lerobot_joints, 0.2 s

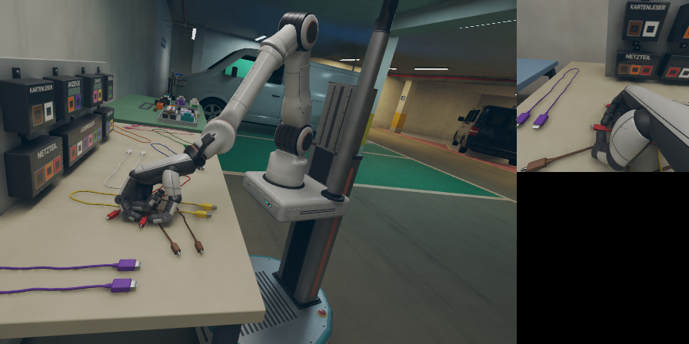R joints -22 13 133 42 -18 23, 604 221 848, 24 47 -85, 90 -44 1, 2, tips 26 47 154, 26 81 156, 9 61 105, -14 57 94, -30 56 84. Torso joints 448. Base. Camera 690 812 1210, -50 -81 -31, -86 47 18
{"j1.pos": -21.8, "j2.pos": 13.0, "j3.pos": 132.6, "j4.pos": 42.3, "j5.pos": -18.4, "j6.pos": 22.7, "grip.pos": 2, "thumb_x.pos": 25.8, "thumb_y.pos": 47.4, "thumb_z.pos": 154.1, "index_x.pos": 26.1, "index_y.pos": 81.2, "index_z.pos": 156.5, "middle_x.pos": 9.2, "middle_y.pos": 61.2, "middle_z.pos": 104.9, "ring_x.pos": -14.0, "ring_y.pos": 57.3, "ring_z.pos": 94.3, "little_x.pos": -30.3, "little_y.pos": 55.6, "little_z.pos": 84.5, "t1.pos": 448.1, "forward.pos": 0.0, "left.pos": 0.0, "turn_left.pos": 0.0}

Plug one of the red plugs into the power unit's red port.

{"j1.pos": -21.8, "j2.pos": 13.4, "j3.pos": 132.7, "j4.pos": 41.3, "j5.pos": -18.8, "j6.pos": 24.2, "grip.pos": 0, "thumb_x.pos": 23.8, "thumb_y.pos": 51.4, "thumb_z.pos": 154.1, "index_x.pos": 26.1, "index_y.pos": 76.2, "index_z.pos": 156.5, "middle_x.pos": 9.1, "middle_y.pos": 61.3, "middle_z.pos": 105.1, "ring_x.pos": -14.0, "ring_y.pos": 57.5, "ring_z.pos": 94.3, "little_x.pos": -30.2, "little_y.pos": 55.6, "little_z.pos": 84.9, "t1.pos": 447.9, "forward.pos": -0.1, "left.pos": -0.1, "turn_left.pos": 0.0}
